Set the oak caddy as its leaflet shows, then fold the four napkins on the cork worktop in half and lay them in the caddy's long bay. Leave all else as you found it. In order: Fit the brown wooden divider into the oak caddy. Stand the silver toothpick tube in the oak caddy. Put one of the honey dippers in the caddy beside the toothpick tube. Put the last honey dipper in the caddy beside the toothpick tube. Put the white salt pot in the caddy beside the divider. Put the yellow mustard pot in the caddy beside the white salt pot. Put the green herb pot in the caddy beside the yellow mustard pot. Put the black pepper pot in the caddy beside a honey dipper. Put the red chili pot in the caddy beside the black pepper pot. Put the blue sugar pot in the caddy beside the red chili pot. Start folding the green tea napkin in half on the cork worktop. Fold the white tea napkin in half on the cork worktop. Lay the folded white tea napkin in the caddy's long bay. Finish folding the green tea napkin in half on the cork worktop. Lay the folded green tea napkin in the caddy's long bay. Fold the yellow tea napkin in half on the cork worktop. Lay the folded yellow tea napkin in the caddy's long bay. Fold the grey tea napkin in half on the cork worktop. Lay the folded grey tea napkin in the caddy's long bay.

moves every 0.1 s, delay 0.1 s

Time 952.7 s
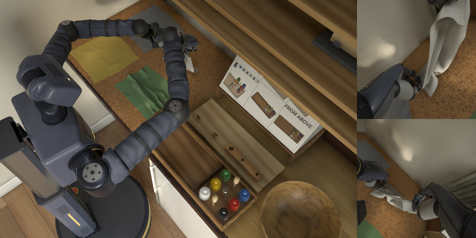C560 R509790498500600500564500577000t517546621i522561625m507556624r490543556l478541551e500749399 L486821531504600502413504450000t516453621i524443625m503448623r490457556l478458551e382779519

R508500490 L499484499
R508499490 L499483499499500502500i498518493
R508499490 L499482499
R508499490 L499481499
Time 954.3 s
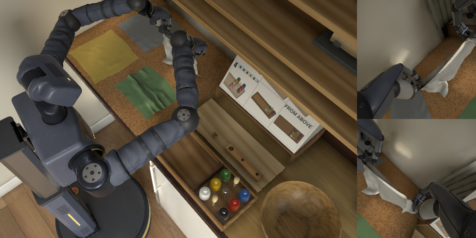C560 R516784489500600500564500577000t518546621i522561626m507557625r490543556l478541551e506746390 L484785529500600500413500450000t517451621i528444626m502450623r490457556l478458551e387765521

R501485499m498485492 L498478499
R500483499 L499478499
R500482500t501526486 L499478499
R500483500 L498478499
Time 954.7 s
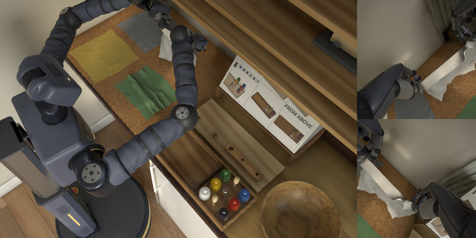C560 R516777489500600500564500577000t520547621i525559625m503554624r490543556l478541551e505742390 L484776529500600500413500450000t517451621i528444626m502450623r490457556l478458551e389762521

R500485499e498496501 L498481499e503488500
R499486500t503513492i496487494m501497499e497494502 L499483499
R500490500t503511493i496488495 L500488499
R500494500t499485509i500500502m502507507r500498510l501498509 L500493499
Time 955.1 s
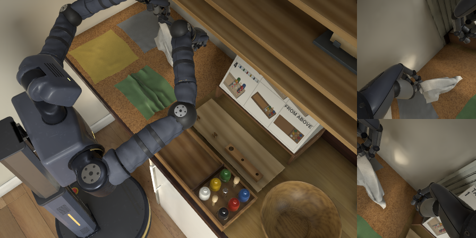C560 R516771489500600500564500577000t516559616i524553624m505543618r490543556l478541551e504740391 L483769529500600500413500450000t517450621i528444626m502450623r490457556l478458551e390758521

Rt499484508m501507508 L500496499
Rt499485507i500497501
Rt499495502i497494498m501505503r500500502l500500501
Rt499492503i498496498m501507503r500500497l500500497 L500500500
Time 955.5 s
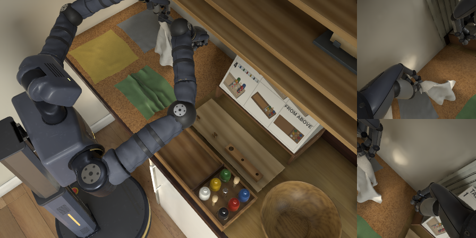C560 R516771489500600500564500577000t517556620i526555626m505543621r490541566l479539560e504739391 L483768529500600500413500450000t517450621i528444626m502450623r490457556l478458551e391757521

Rt498491503i498497499
Rt498491502i499497499m500506504r500500497
Rt497490502r500501498l501501498
Ri499497500r500501498
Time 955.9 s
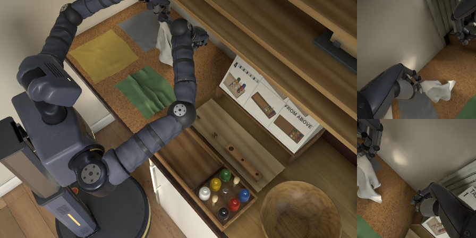C560 R516771489500600500564500577000t517555619i525555626m505543620r490541562l478539557e504740391 L483768529500600500413500450000t517450621i528444626m502450623r490457556l478458551e391757521

hold
Ri500499500m500508505
Rt497492503
Rt497492502i500499500
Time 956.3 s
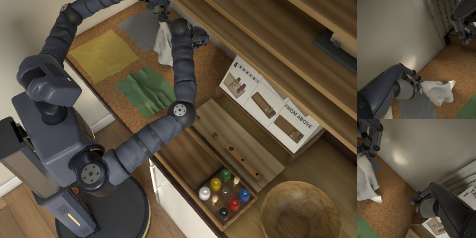C560 R516771489500600500564500577000t516553619i526555627m505541620r490541561l479540555e504740391 L483768529500600500413500450000t517450621i528444626m502450623r490457556l478458551e391757521

Rt496491502m499508505
hold
hold
hold
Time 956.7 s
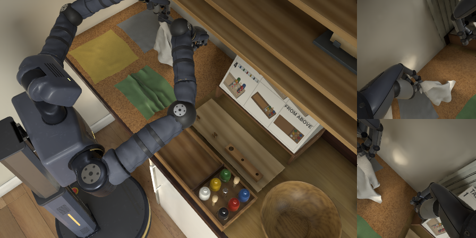C560 R516771489500600500564500577000t516552618i526555627m505541620r490541561l479540555e504740391 L483768529500600500413500450000t517450621i528444626m502450623r490457556l478458551e391757521

hold
hold
Rt496492502i500500499
hold
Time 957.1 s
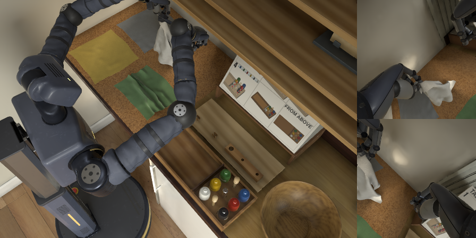C560 R516771489500600500564500577000t516552618i526554627m505541620r490541561l479540555e504740391 L483768529500600500413500450000t517450621i528444626m502450623r490457556l478458551e391757521

Ri500501500m499509505
Ri501502500
Rt496492502
hold
